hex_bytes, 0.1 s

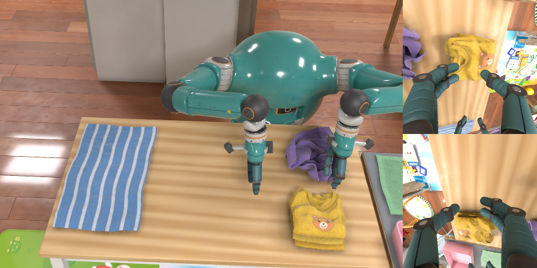R 171 1064 947, 7 97 -23, 5 22 97, 38, tips 0 -28 145, 12 27 147, -12 27 147. L 387 1052 961, -9 97 -22, -4 -23 -97, 39, tips 0 29 145, 12 -28 146, -12 -28 146. Base. Camera 1993, 1 68 73, 100 -2 0

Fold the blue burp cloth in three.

800800800800800800B2D800800800800800800800800800800800800800800800B198008008008008008008008008008017757FA
